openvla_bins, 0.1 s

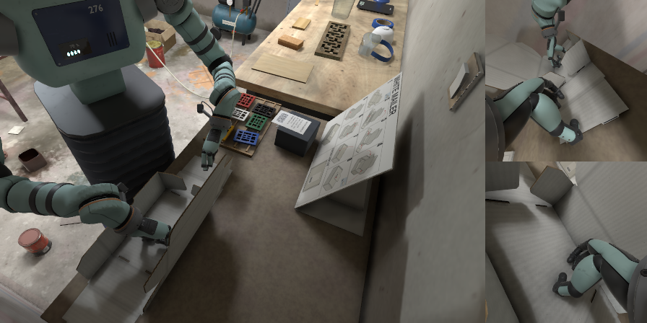R -209 205 696, -10 66 75, 99 14 2, 12, tips 14 22 88, 15 58 87, 5 36 59. L -98 7 827, -8 74 67, 24 -64 73, 30, tips 13 -9 92, 13 -68 92, 5 -37 63. Base. Camera 665, 6 -66 -75

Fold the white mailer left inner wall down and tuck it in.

128 128 128 128 128 128 52 128 128 128 128 128 128 128 128 128 129 129 133 127 128 128 87 128 127 128 128 130 127 128 128 128 128 128 128
